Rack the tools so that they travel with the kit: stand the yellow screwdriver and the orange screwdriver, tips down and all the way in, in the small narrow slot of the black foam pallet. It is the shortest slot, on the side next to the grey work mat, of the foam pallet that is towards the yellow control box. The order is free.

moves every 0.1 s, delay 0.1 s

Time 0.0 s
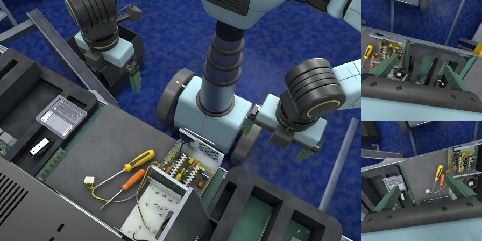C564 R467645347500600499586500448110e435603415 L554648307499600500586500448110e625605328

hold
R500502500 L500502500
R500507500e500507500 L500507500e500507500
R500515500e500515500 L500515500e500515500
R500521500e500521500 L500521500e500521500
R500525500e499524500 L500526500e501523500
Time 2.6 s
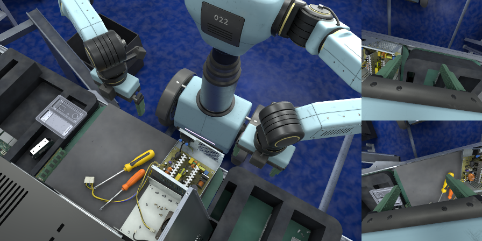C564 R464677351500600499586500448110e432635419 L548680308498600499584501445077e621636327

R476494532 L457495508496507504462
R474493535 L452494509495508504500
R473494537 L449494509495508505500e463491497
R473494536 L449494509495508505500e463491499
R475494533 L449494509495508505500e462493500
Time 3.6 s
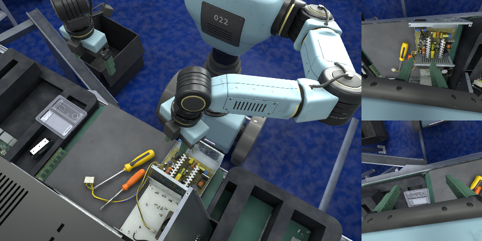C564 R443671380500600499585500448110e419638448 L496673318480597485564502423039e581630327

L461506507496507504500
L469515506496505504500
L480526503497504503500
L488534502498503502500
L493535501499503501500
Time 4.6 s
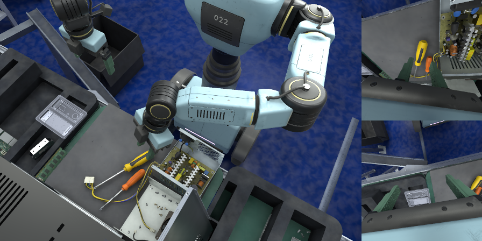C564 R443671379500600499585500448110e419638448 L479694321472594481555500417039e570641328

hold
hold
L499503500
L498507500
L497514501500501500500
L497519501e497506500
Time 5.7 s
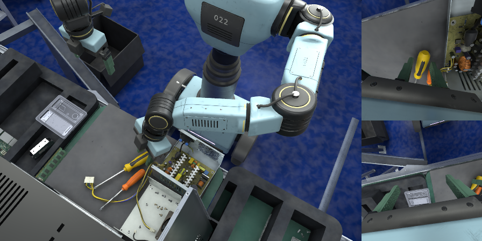C564 R443671379500600499586500448110e419638448 L477708321472594482554500416039e567647328

L500505499
L500503500
hold
hold
L500501500500500500461
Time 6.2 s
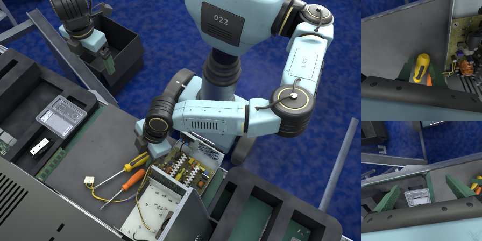C564 R443671379500600499585500448110e419638448 L477709321471594481554500416039e567648327

hold
hold
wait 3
L500496499
L501491500
L501480501500498501500
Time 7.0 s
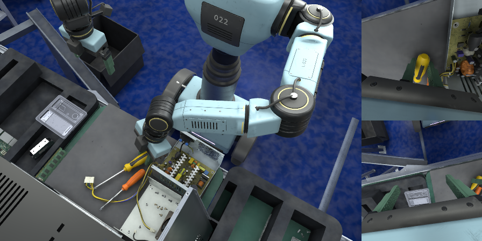C564 R443672379500600499585500448110e419638448 L477709321472594481554500416027e567648327

L502470502500496501500
L503460502501492502500
L504455503502488503500
L505456503503482504500
L504461502504477506500
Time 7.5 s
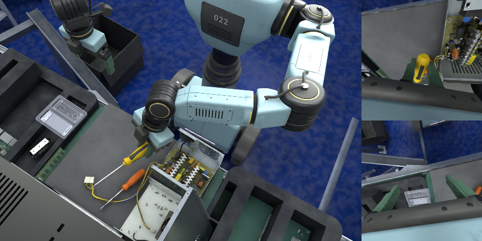C564 R443671379500600499585500448110e419638448 L479692322471593479564503423027e569639328

L503471501504474507500
L503479500503472508500
L503485499503470509500
L503487498503470510500e503486504
L504487498503470511500e504488503
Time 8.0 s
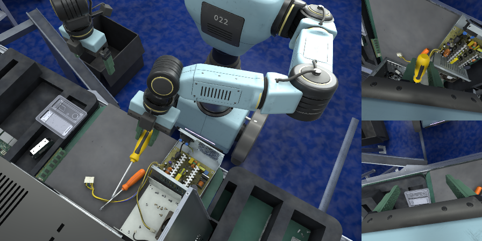C564 R443671379500600499585500448110e419638448 L481676322471591470593520468027e572629330

L505486498502471511500e504489503
L506486497502471512500
L507485497502471513500
L509485496502471513500
L510484495501472514500
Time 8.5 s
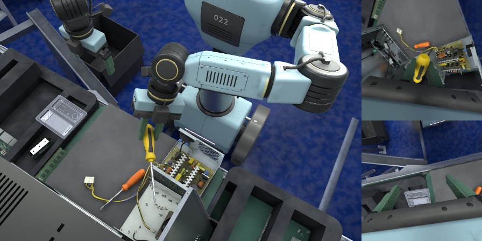C564 R443671379500600499586500448110e419638448 L484669321470586458589541521027e575624332

L511483495501472515500
L512483494501472516500
L513483493500473517500
L514484492500473518500
L516483491500474518500
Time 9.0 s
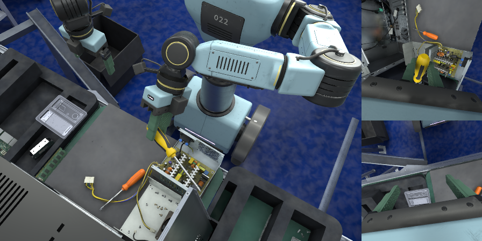C564 R443672379500600499585500448110e419638448 L490661318471579446557560556027e579621332

L517484490500475519500
L517484488500475520500
L518485487499476521500
L519486486499477521500
L521486484499477522500
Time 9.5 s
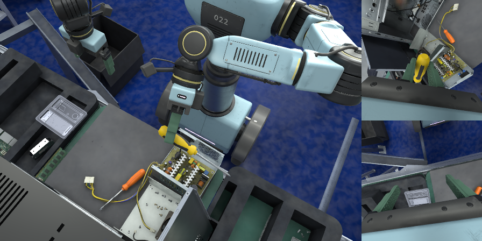C564 R443671379500600499585500448110e419638448 L499652312472568433501570571027e587619331

L521487482499478523500e519500498
L521488481498479524500
L522489479498479524500
L522491476498480525500
L522493474497481526500
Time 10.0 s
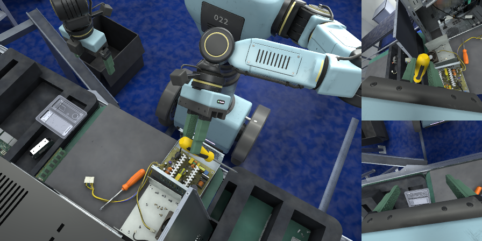C564 R443671379500600499585500448110e419638448 L512645301476554419440557556027e599621329

L522495472497483526500
L521496470497484526500
L521498468497484527500
L518500470496486525500e516516496
L515501474496489521500e513511498
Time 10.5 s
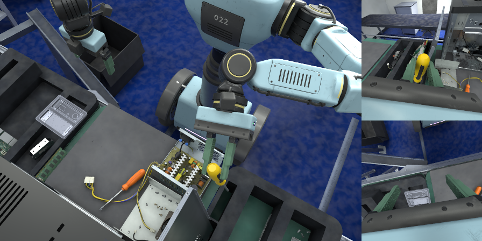C564 R443671379500600499585500448110e419638448 L522643286479540411408524532027e607629327

L511501481497492515500e509509498
L507500488499495509500
L504500495500498504500
hold
L500499500
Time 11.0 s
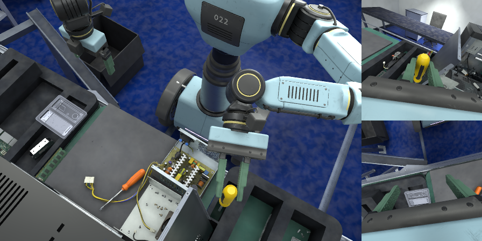C564 R443671379500600499586500448110e419638448 L527643277482532407402501520027e612633326

L500500500500500500500
hold
L500503500
L500506498
L500514496502500501500
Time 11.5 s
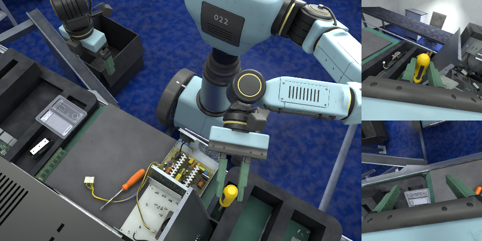C564 R443671379500600499585500448110e419638448 L527644277482532407402501520027e612634325

L501522494
L501530492503500501500
L501536490503500501500
L501535490503500501500
L502532491503500501500e501512498
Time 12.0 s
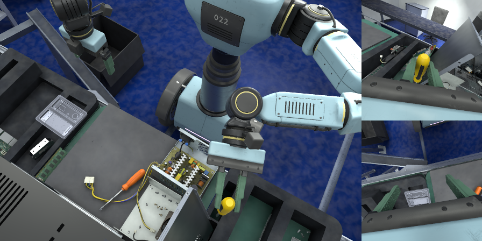C564 R443671379500600499585500448110e419638448 L528659273481536409402498520027e613642324

L502524493e502508499
L501519495e501507499
L501514497
L502511497
L502509497
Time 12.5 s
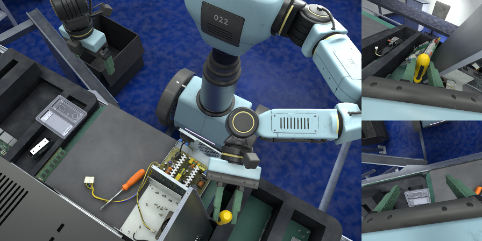C564 R443671380500600499585500448110e419638448 L528669270480538410402496520027e614645323

L502507497
hold
L502502497
hold
hold
L502502497499499499515
